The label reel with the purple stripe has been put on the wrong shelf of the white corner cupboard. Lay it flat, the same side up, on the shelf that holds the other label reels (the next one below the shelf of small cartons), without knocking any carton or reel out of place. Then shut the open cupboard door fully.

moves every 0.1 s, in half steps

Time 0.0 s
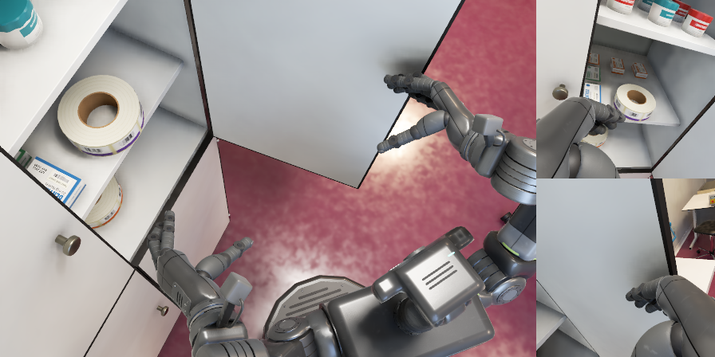C570 R555680346420558516518499598096t515488623i521606624m504606625r487607622l472604602e646700340 L486680297525559576595497470096t515512623i521394624m504394625r487393622l472396602e475719219

R502500504 L502498504r500501500
L497504512497502505500t500496501i500505501m500505500r500505500l500503502
L488512526491504511500r500505500
L475524543485506519500t500496501i500505501m500505500r500505500l500503502
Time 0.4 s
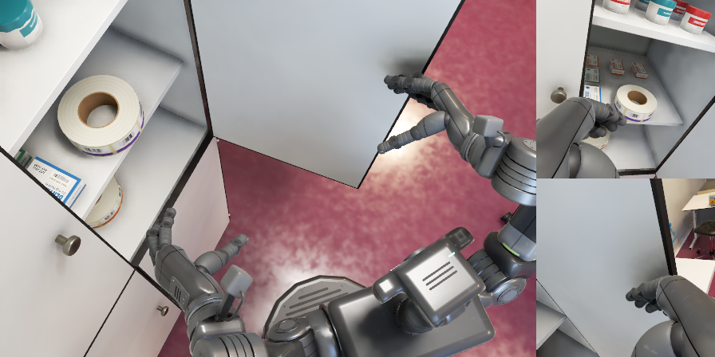C570 R555680346420558516518498598096t515488623i521606624m504606625r487607622l472604602e646700340 L484682300524563574595500469095t515508624i521399625m504398625r487398622l472398604e475718220

L465534559480508528500t500495500i500504500m500505500r500505500l500504502
L460540567477510533500t500493501m500501500
L456542569474512533500t500483502i500508501m500503500
L456542569474512533500t500496500i500502500
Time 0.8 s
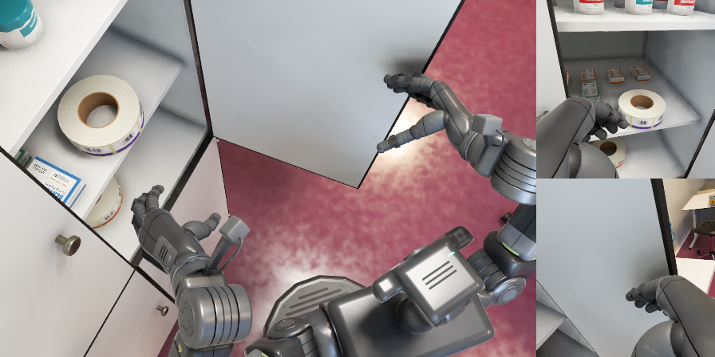C570 R555680346420558516518498598096t515488623i521606624m504606625r487607622l472604602e646700340 L476690311514578561591514461078t515496626i521406626m504402625r488402622l472402606e472717225

L456540569474512533500t500504499i500499500
L456540569476510534500
L456540569476510534500
L455540568476512534500
